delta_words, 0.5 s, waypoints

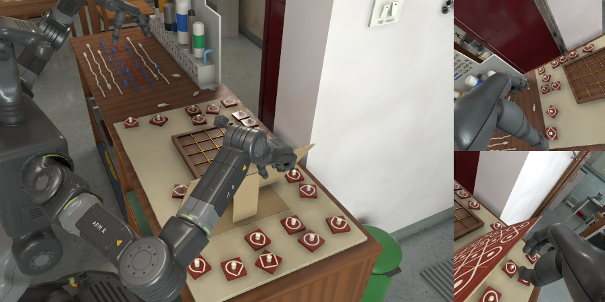R 119 668 786, 4 98 20, 76 -17 63, 25, tips 15 26 124, 24 66 126, 6 67 125, -10 40 66, -21 39 60. L -297 512 1244, 0 100 0, -77 0 -63, 96, tips 15 12 123, 21 -106 124, 4 -106 125, -13 -107 122, -28 -104 102. Base. Camera 926, 1 61 79, 100 -1 0

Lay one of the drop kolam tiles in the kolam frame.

R right 80 down 182 away 29 tipnear 12 ccw 33 tipright 1 close 3t500502500i500500500m500499500r500500500 L away 1 tipaway 0 B500500500
